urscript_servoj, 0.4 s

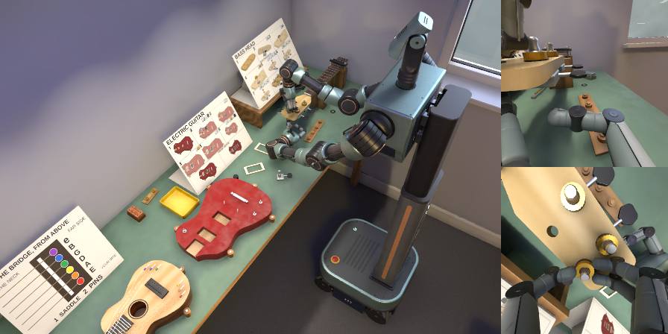R joints 42 -15 69 -13 -111 -138, 604 -116 143, 0 0 -100, -80 60 0, 20, tips 0 -19 130, 12 18 131, -12 17 131. L joints 32 -11 32 78 -85 -30, 506 -114 81, -12 -99 -5, -99 12 -9, 57, tips 0 -28 106, 12 -103 129, -12 -100 131. Torso joints 755. Base. Camera -243 1240 1497, 43 -52 -74, -81 -59 -6
servoj([0.7270, -0.2698, 1.2021, -0.2206, -1.9394, -2.4006]) # right
rq_move(215) # right
set_thumb([0.000, -0.019, 0.130]) # right
set_index([0.012, 0.018, 0.131]) # right
set_middle([-0.012, 0.017, 0.131]) # right
servoj([0.5619, -0.1986, 0.5596, 1.3670, -1.4912, -0.5256]) # left
rq_move(140) # left
set_thumb([0.000, -0.028, 0.106]) # left
set_index([0.012, -0.103, 0.129]) # left
set_middle([-0.012, -0.100, 0.131]) # left
set_torso([0.755])
set_base([0.000, 0.000, 0.0000])

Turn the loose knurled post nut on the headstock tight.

servoj([0.7292, -0.2687, 1.1939, -0.2155, -1.9370, -2.1303]) # right
rq_move(253) # right
set_thumb([0.000, -0.009, 0.124]) # right
set_index([0.012, 0.009, 0.127]) # right
set_middle([-0.012, 0.007, 0.127]) # right
servoj([0.5541, -0.1989, 0.5787, 1.3627, -1.4899, -0.5334]) # left
rq_move(137) # left
set_index([0.012, -0.107, 0.125]) # left
set_base([0.000, 0.000, -0.0003])
